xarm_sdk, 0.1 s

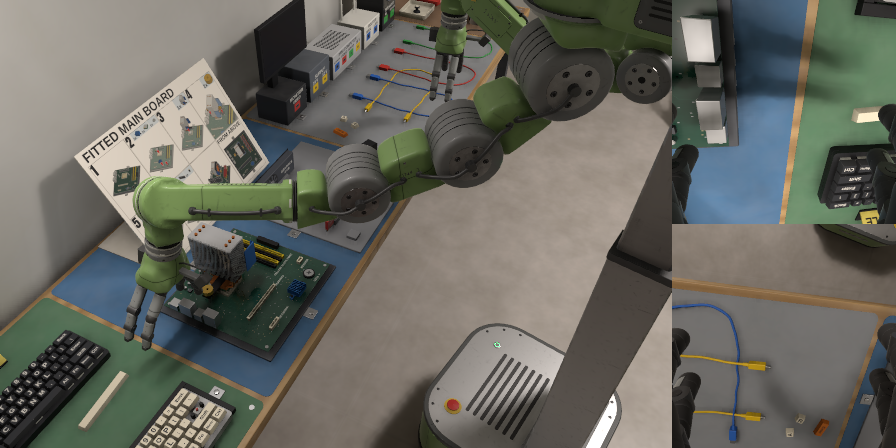R 478 -236 160, 0 0 -100, -34 94 0, 126, tips 18 -74 147, 18 74 147, -18 74 147, -18 -74 147. L 529 642 72, 8 20 -98, -26 95 17, 126, tips 19 74 146, 18 -81 143, -18 -74 146, -18 73 147. Base. Camera -149 957 930, 46 -56 -69, -78 -63 -2
right.set_servo_cartesian([478.2, -236.1, 160.0, -179.9, -0.1, -159.9])
right.set_gripper_position(850)
right.move_thumb(18.4, -73.8, 146.7)
right.move_index(18.4, 73.6, 146.7)
right.move_middle(-18.4, 73.6, 146.7)
right.move_ring(-18.4, -73.6, 146.7)
left.set_servo_cartesian([529.0, 642.1, 71.9, 170.1, 7.0, -166.1])
left.set_gripper_position(850)
left.move_thumb(18.8, 73.8, 146.2)
left.move_index(18.4, -81.3, 143.4)
left.move_middle(-18.4, -73.7, 146.4)
left.move_ring(-18.4, 73.4, 146.9)
base.move(0.0, 0.0, 0.0)

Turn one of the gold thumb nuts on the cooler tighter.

right.set_servo_cartesian([479.0, -235.8, 159.6, -179.9, -0.2, -159.9])
left.set_servo_cartesian([526.9, 645.6, 64.3, 170.1, 6.1, -167.9])
left.move_thumb(19.6, 73.2, 146.6)
left.move_index(18.4, -72.8, 146.9)
left.move_middle(-18.4, -73.6, 146.3)
